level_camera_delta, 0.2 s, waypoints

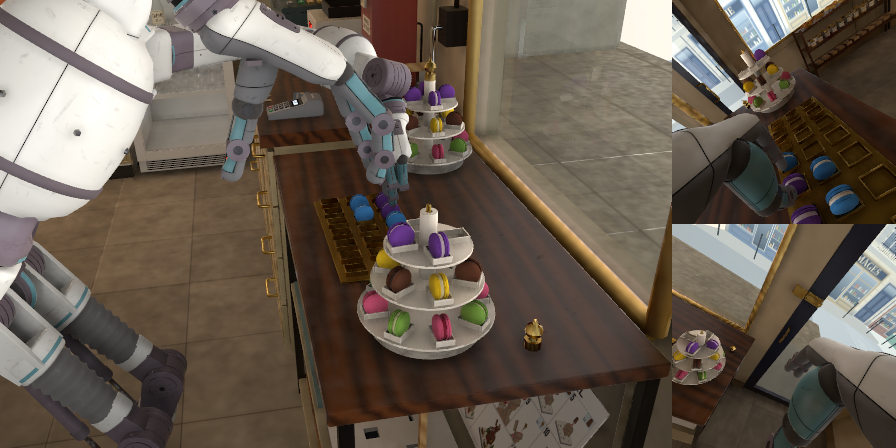R -42 261 618, -1 100 0, 100 1 3, 119, tips 21 -14 152, 30 130 154, 6 130 155. L 97 633 1313, 0 100 0, -18 0 98, 14, tips 22 -34 153, 23 -83 155, 9 -54 93. Base. Camera 1563, -2 47 88, 100 4 0

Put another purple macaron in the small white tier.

R500500500t500500500i500500500 L501520500500500500501t500500500i500500500m500500499 B500500500
